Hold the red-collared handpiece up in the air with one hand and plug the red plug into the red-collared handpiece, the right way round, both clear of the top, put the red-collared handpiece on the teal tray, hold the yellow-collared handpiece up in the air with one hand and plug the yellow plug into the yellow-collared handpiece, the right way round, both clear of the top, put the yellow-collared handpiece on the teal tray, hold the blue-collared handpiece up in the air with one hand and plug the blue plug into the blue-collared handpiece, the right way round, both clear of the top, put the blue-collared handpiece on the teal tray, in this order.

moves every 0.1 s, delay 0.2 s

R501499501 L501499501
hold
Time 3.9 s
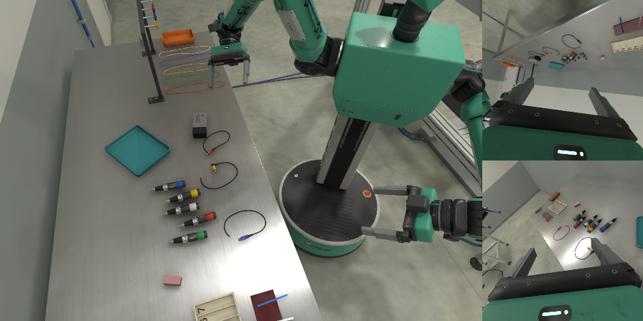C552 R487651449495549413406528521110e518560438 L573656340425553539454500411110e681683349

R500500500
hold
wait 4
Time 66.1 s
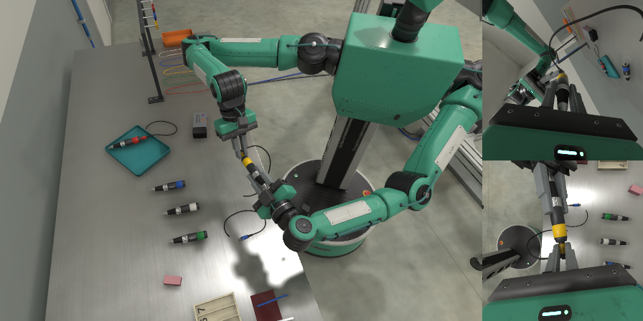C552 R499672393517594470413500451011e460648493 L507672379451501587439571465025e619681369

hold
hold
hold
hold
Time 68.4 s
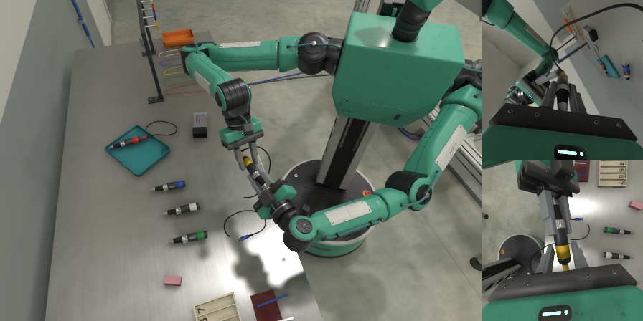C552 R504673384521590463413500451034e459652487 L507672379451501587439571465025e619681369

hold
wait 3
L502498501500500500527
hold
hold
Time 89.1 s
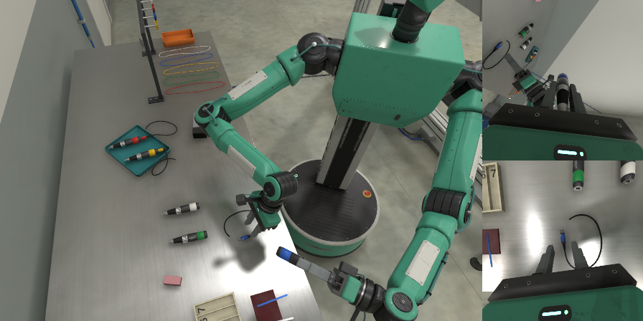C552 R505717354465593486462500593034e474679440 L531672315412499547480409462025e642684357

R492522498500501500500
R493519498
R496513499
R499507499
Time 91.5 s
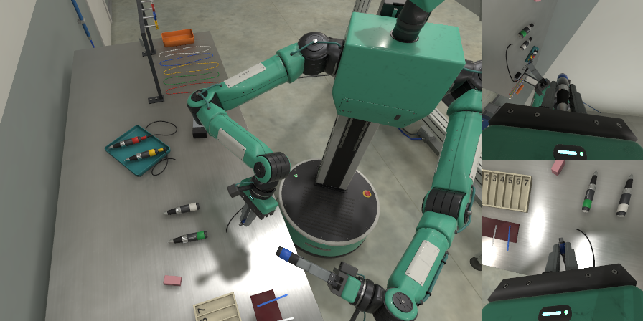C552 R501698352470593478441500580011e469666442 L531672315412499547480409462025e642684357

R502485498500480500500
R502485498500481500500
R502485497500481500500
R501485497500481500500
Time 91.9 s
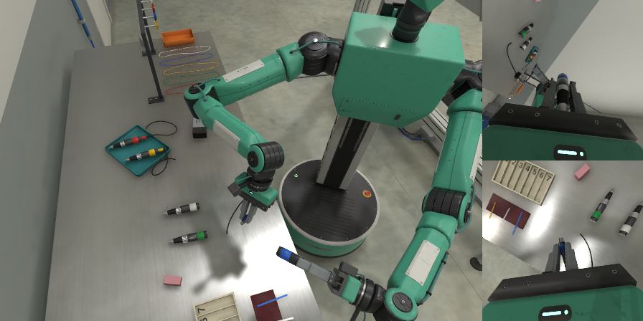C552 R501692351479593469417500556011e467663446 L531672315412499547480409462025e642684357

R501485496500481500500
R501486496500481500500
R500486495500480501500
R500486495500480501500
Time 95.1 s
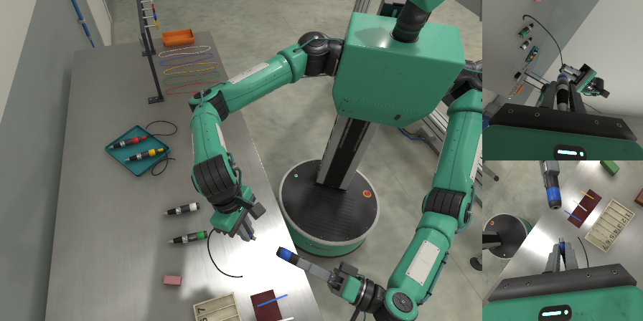C552 R503672330533593482452500412011e474654427 L531672315412499547480409462025e642684357

hold
hold
hold
hold
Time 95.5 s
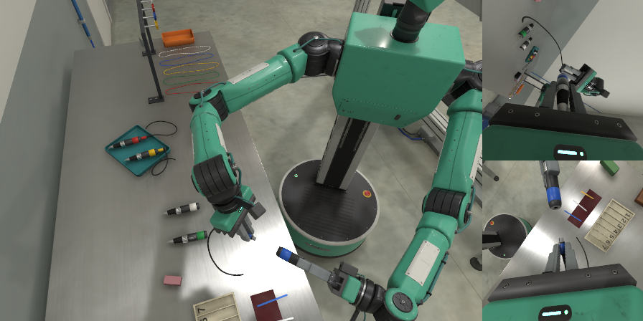C552 R503672330533593482452500412011e474654427 L531672315412499547480409462025e642684357

hold
hold
hold
hold
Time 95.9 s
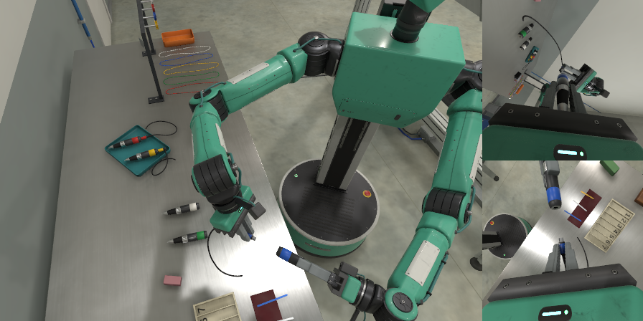C552 R503672330533593482452500412011e474654427 L531672315412499547480409462025e642684357

hold
R509499497 L501498501507500496500
R517499492500499500500 L501498501514500493500
R521499490 L502498501510500495500
R520499491
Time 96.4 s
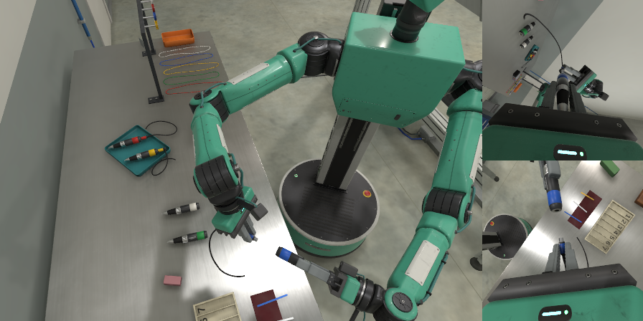C552 R505672329533593482452500412011e475654426 L530672315412500547477413456025e642684357

R516499493
R512499495
R508499497
R506498499
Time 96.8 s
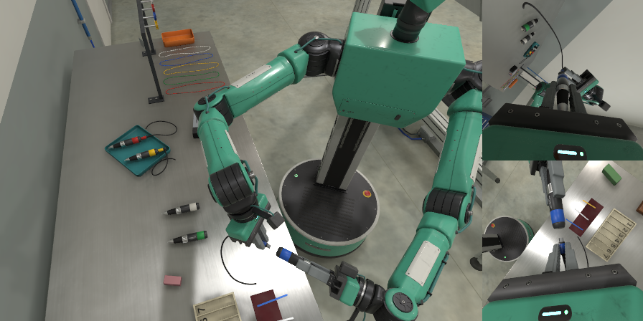C552 R512672324533593482453500412011e478654421 L531672314412500547474417451025e642684356

R504498500
hold
hold
hold
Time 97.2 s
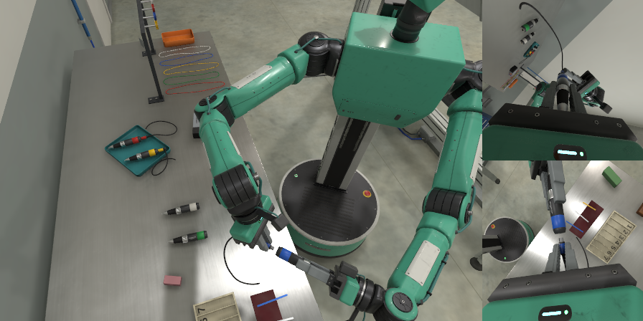C552 R514672324533593482453500412011e479653420 L531672315412500547474417451025e642684356

hold
hold
R502498502
hold
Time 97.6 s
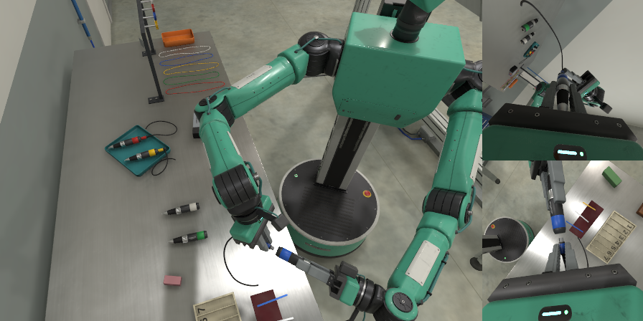C552 R514672324533593482453500412011e479653420 L531672315412500547474417451025e642684356

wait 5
R503499500
R504499498499500501500
R505499498
R506499499
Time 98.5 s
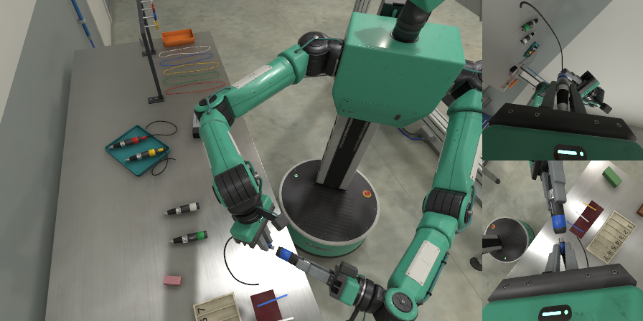C552 R514672324533593482453500412011e479653420 L531672315412500547474417451025e642684356

R507499498
R508499497
R509499497
R511499496500500500500
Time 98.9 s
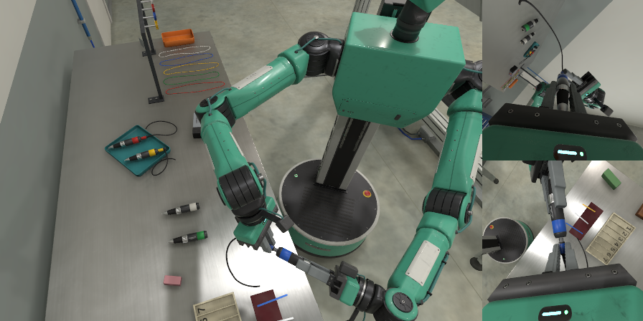C552 R516672323532593482453499412011e480653419 L531672314412500547474417451025e642684356

R512499496
R513499496
hold
R507499499
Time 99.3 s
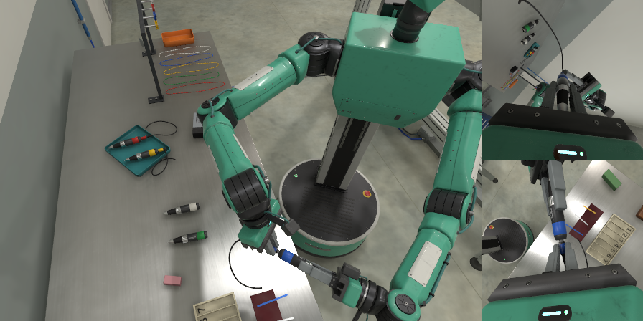C552 R518672321531593482452499412011e481653417 L532673313412500547474417451025e643684356

R503499501
R499499503
R497499504
R497499504
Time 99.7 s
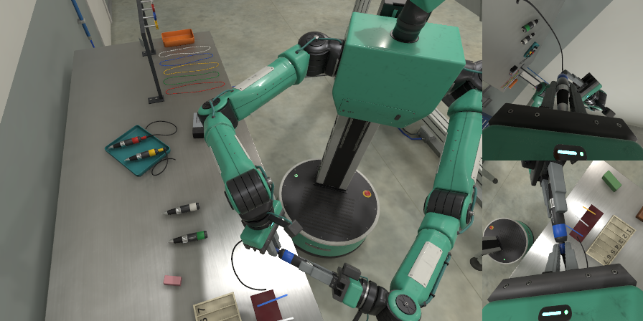C552 R519672321531593482452499412011e481653416 L532672314412500547474417451025e643684356

R499499503
hold
hold
hold
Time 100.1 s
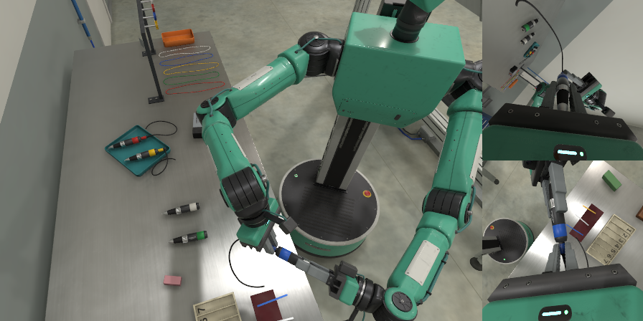C552 R517672322533593482453499412011e480653418 L530672315412500547474417451025e642684356

hold
hold
hold
hold
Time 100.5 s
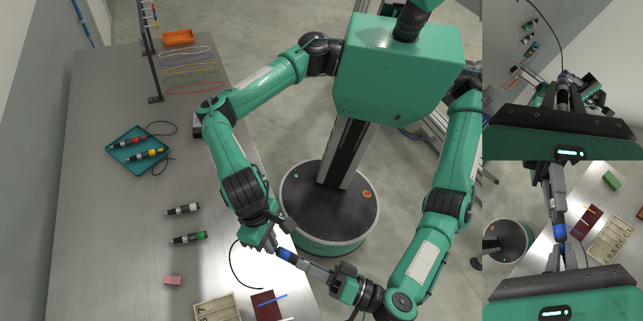C552 R517672322533593482453499412011e480653418 L530672315412500547474417451025e642684356

hold
hold
hold
hold
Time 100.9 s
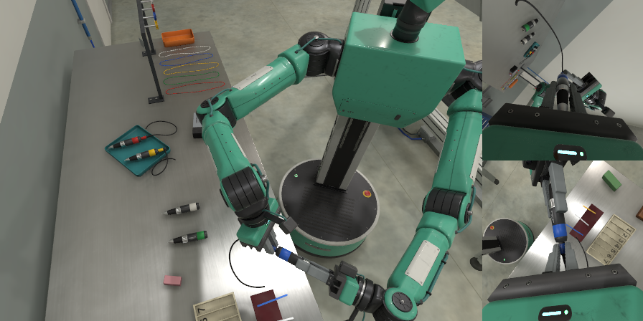C552 R517672322533593482453499412011e480653418 L530672315412500547474417451025e642684356

hold
hold
hold
hold
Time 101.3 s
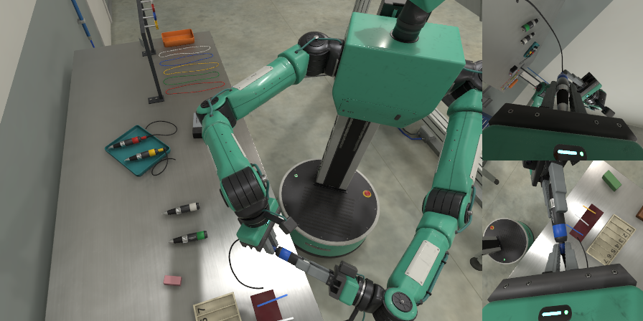C552 R517672322533593482453499412011e480653418 L530672315412500547474417452025e642684356

hold
R500499501500500501523
hold
hold
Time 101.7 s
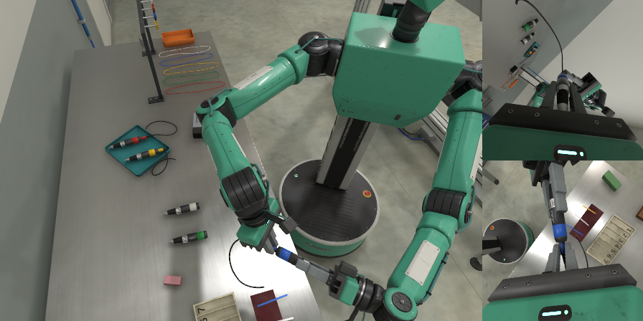C552 R517672322533593482453499412011e480653418 L530672315412500547474417452025e642684356

R502498501500500500500
R503498501
R510500497500500499500
R518501492499500497500
R523502489498501496500
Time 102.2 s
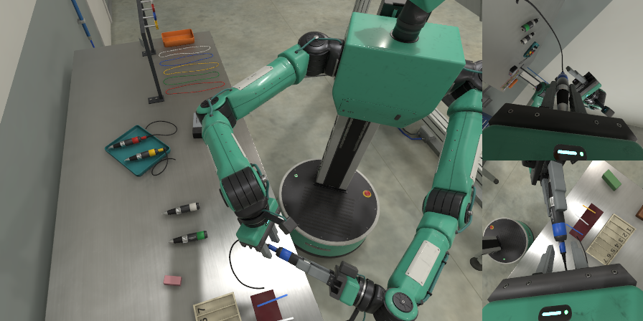C552 R517672322532593482453499412034e480653418 L531672315412500547474417451025e642684356

R522501490498501497500
R515500494499500498500
hold
hold
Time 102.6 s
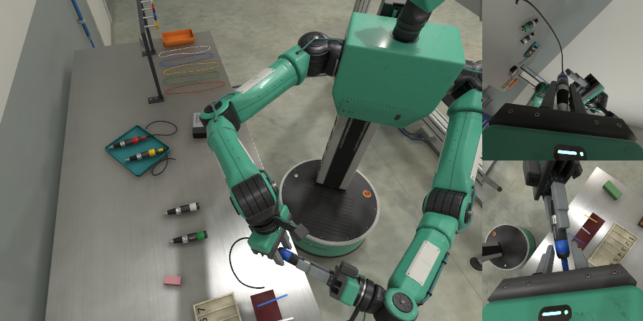C552 R525673317536591480452500412034e484655414 L531672314412500547474417451025e642684356

hold
R501499501500500500466
hold
hold
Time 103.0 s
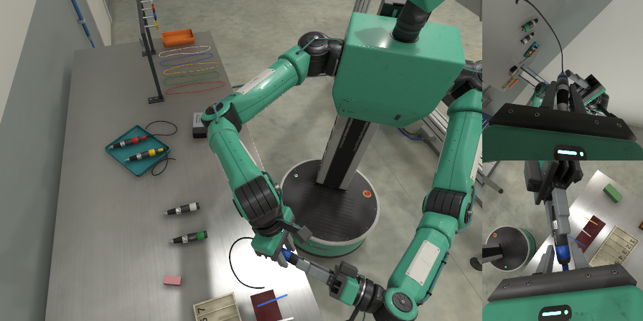C552 R526673317537591480452500412034e484655414 L531672315412500547474417451025e642684356

hold
hold
hold
hold
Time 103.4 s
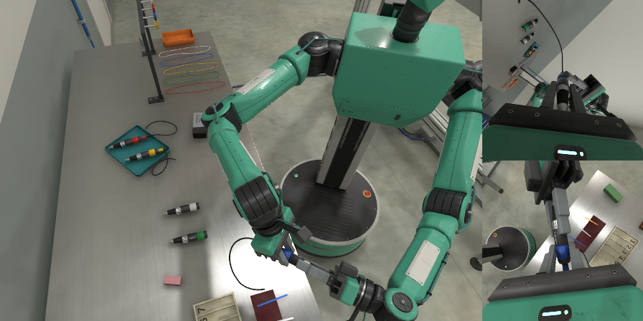C552 R526673317537591480452500412025e484655414 L531672314412500547474417451025e642684356

hold
hold
hold
hold
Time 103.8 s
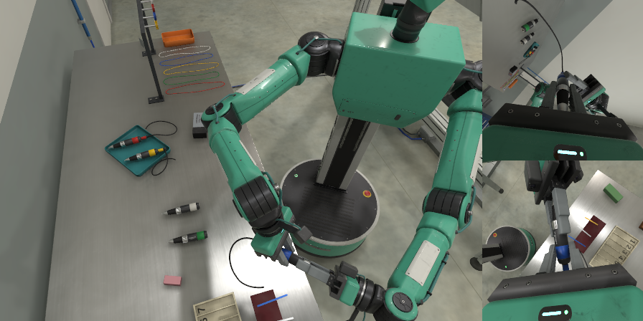C552 R526673317537591480452500412025e484655414 L531672314412500547474417451025e642684356

hold
hold
hold
hold
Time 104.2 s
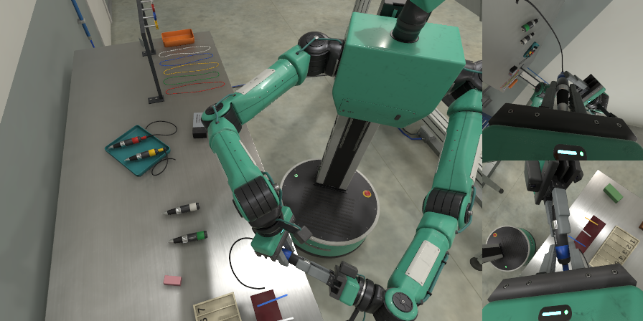C552 R526673317537591480452500412025e484655414 L531672314412500547474417451025e642684356

L502498502501500500527
hold
hold
hold
R499498503 L504499500
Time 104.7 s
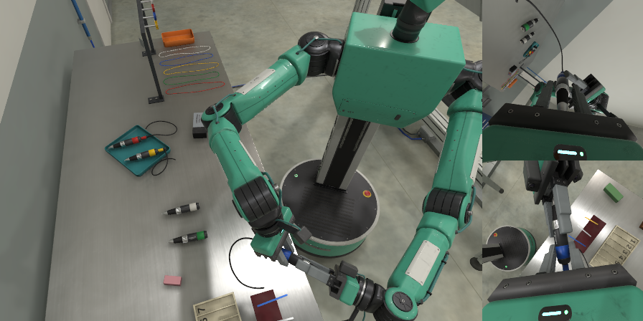C552 R526674317537591480452500412025e484655414 L531672315412500547474417451048e642684356

R485498510500502500500 L512499496
R471498519500506500500 L522499491
R463498526500512500500 L530499486
R461498530500516500500 L534499485
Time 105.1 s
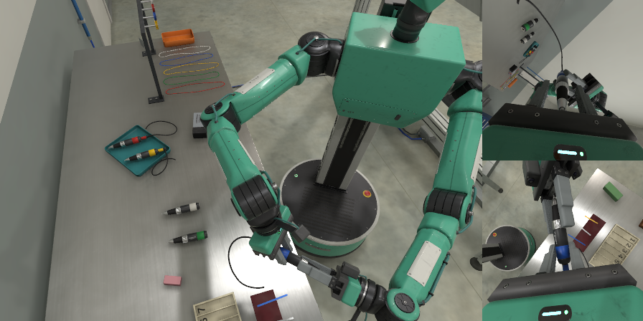C552 R525674318537591480452500412025e482655416 L531672314412499547474417451052e643684356

R463498535500519500500 L532499486
R466498538500519500500 L525499489
R468498540500519500500 L513499495
R469499541500519500500 L505499499
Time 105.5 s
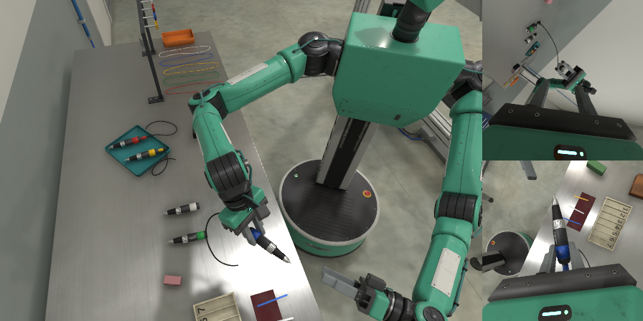C552 R507674331531591472433500426025e471657433 L545672307412499547474417450052e651685354

R470499541500519500500
R469499541500519499500
R470498541500519499500
R470498542500519500500
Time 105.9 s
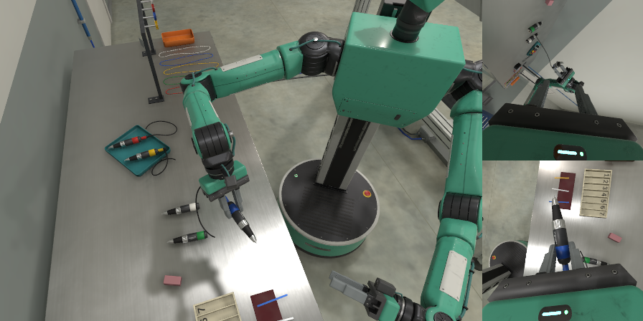C552 R492674348521591464414500449025e463656455 L548672305412500547474417451052e652685353

R469499542500519500500
R469499541500519500500
R469499541500520500500
R470499542500519500500
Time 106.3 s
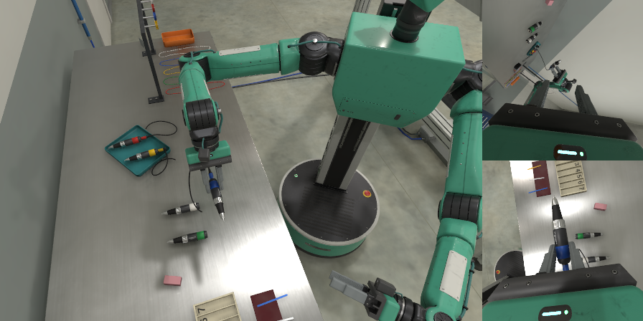C552 R478674366510590459403500476025e459652478 L548672305412500547474417451052e652685353

R469498543500519500500
R469498542500519500500
R469498542500519500500
R470498542500519501500
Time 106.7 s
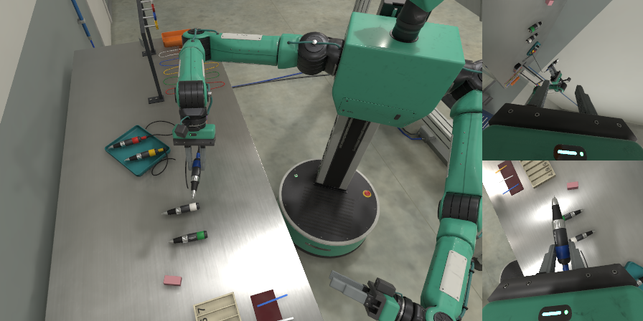C552 R464674384498590457400500505025e461644500 L548672305412500547474417451052e652685353

R469499543500520501500e514482537
R469499543500520500500
R469498543500519500500
R469499544500519500500
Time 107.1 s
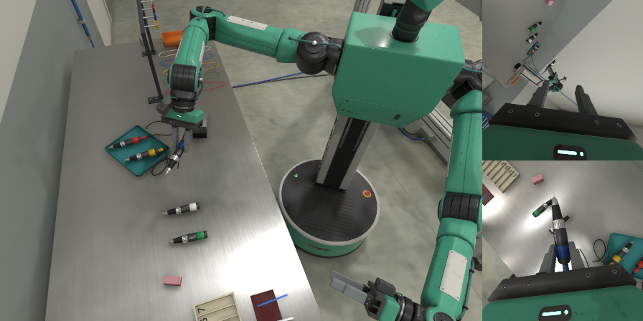C552 R452674400487590459405500531025e467634518 L548672305412500547474417451052e652685353

R470499543500519500500
R470498543500519501500
R470498543500519501500
R470499543499520500500e514491517
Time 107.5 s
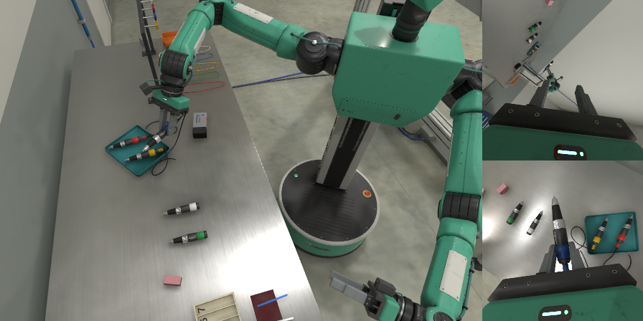C552 R436675421475590466420500560025e475627531 L548672305412500547474417451052e652685353

R469503543500520500500e511495513
R468509540500519501500
R470521531500519501500
R474533522500518500500
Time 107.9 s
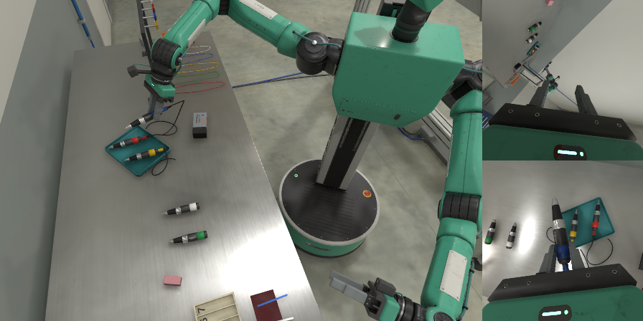C552 R422676440466590474441501581025e481622539 L548672305412500547474417451052e652685353

R480543509500512500500
R484548499500506501500
R487551494
R488550494
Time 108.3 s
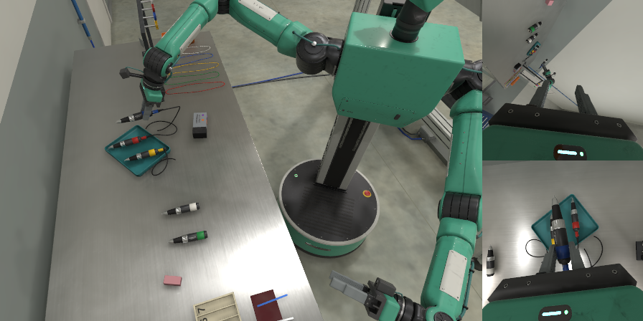C552 R411687450461590483462501592025e480621538 L548672305412500547474417451052e652685353

R489545494
R492537495
R497520497
R500505499
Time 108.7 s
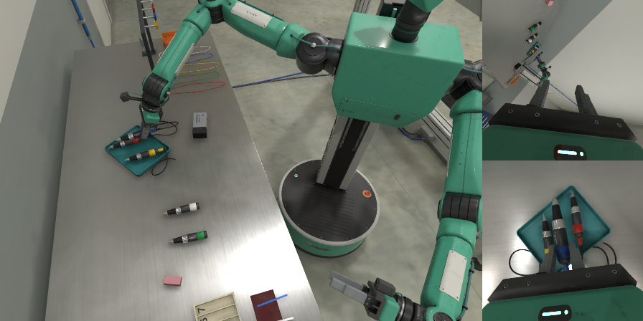C552 R404710448460590485465500594025e474626529 L548672305412500547474417451052e652685353

R502498500500500500500
hold
hold
R496507499
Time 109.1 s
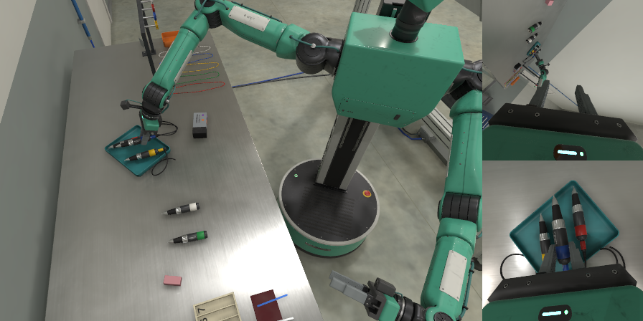C552 R403717447460590485465500594025e472628527 L548672305412500547474417451052e652685353

R491514498
R492518498
R497516499
R501512501
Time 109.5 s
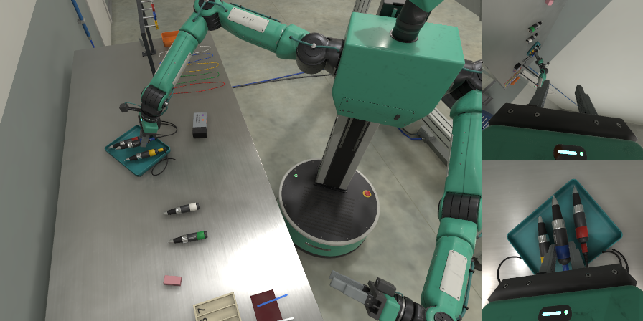C552 R401720447460590485465500593025e471630524 L548672305412500547474417451052e652685353

R502507502
hold
R501500500
R501499500
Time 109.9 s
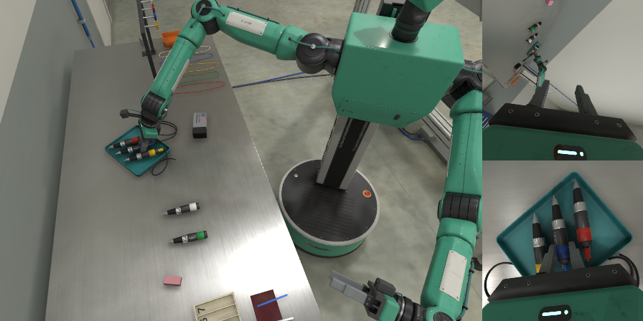C552 R399727446460590485465500594025e469631522 L548672305412500547474417451052e652685353

hold
R501499500500500501510
R501499500500500501509
hold
hold
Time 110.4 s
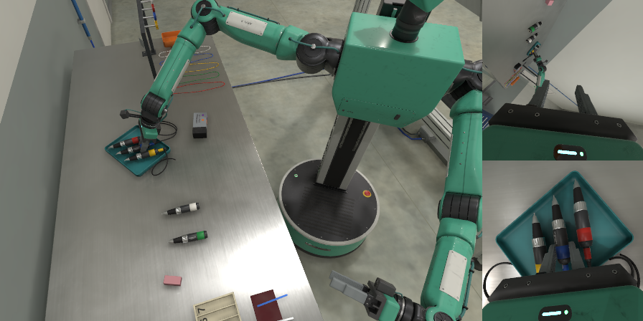C552 R399728446460590485465500594025e469632522 L548672305412500547474417451052e652685353

R502496501
R507487503e503498506
R511475505e508495515
R515466507e510491517
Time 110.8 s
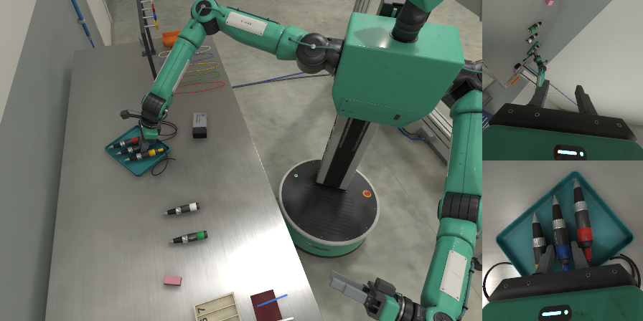C552 R400727446460590485464500593034e469631522 L548672305412500547474417451052e652685353

R518461508
R520459508
R519460507
R516464506
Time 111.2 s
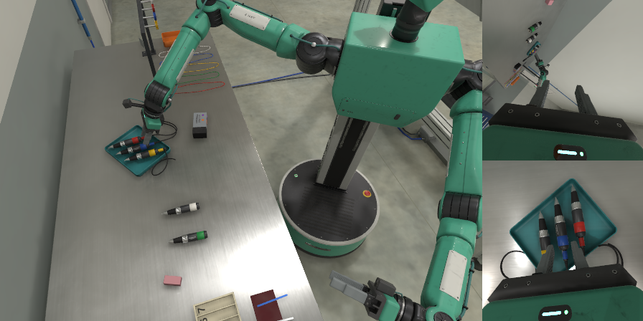C552 R405714448459590485465500594034e474627530 L548672305412500547474417451052e652685353

R513472505
R508484503
hold
R501498501
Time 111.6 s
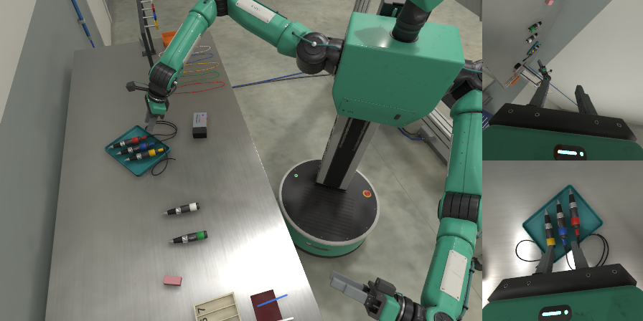C552 R412700451459590485465500593034e480621537 L548672305412499547474417451052e652685353

hold
hold
hold
hold
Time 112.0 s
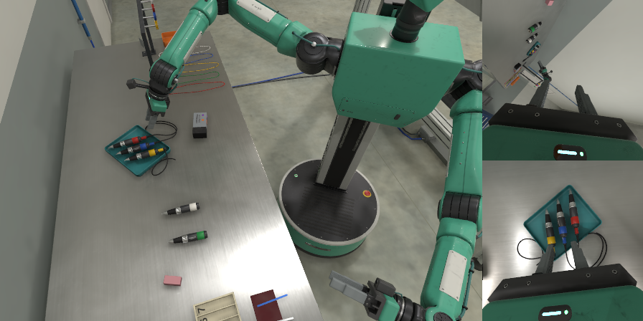C552 R412698451460590485464500593034e480621537 L548672305412500547474417451052e652685353

hold
hold
hold
hold
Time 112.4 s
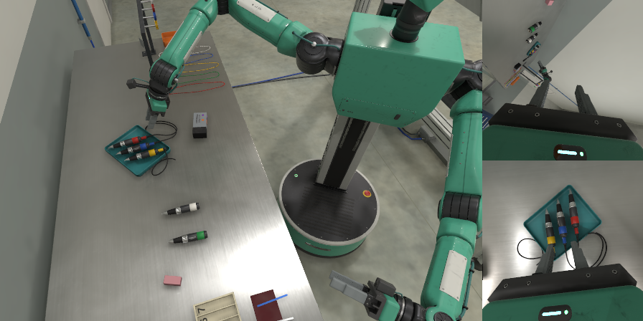C552 R413698451460590485465500593034e480621537 L548672305412500547474417451052e652685353

hold
hold
hold
hold
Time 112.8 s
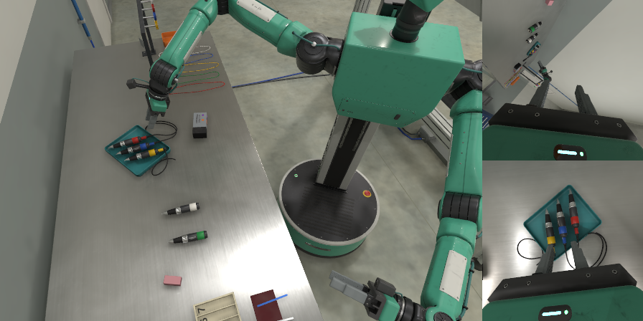C552 R413698451460590485465500593034e480621537 L548672305412500547474417451052e652685353

done
